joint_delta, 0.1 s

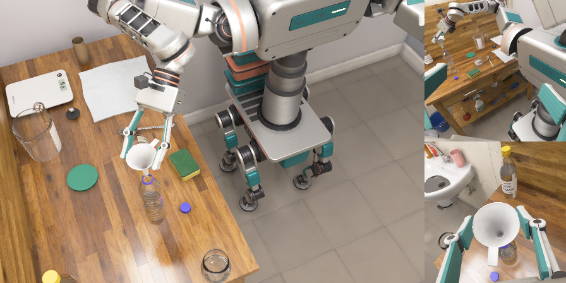R joints 50 120 -26 125 -135 87 46, 442 -680 1182, 56 -58 -59, -72 -69 -1, 70. L joints 86 21 -23 94 -85 114 -80, 400 71 1340, -45 -84 -31, -78 54 -32, 144. Torso joints 241. Camera 1026 -745 2018, -54 23 -81, 40 92 -1

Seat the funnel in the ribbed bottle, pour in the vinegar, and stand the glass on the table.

R500500500500500500500496
